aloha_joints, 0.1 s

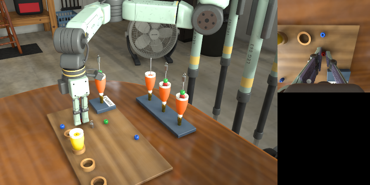R joints 51 93 -92 98 -87 88 -127, 751 -19 788, 0 0 -100, -10 -99 0, 12. Torso joints 610. Base. Camera 1004 630 1258, -52 -70 -49, -80 59 1
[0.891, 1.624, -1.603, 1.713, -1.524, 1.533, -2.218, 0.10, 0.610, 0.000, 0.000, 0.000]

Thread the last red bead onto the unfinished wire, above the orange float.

[0.896, 1.638, -1.588, 1.723, -1.510, 1.544, -2.213, 0.08, 0.610, 0.000, 0.000, 0.000]
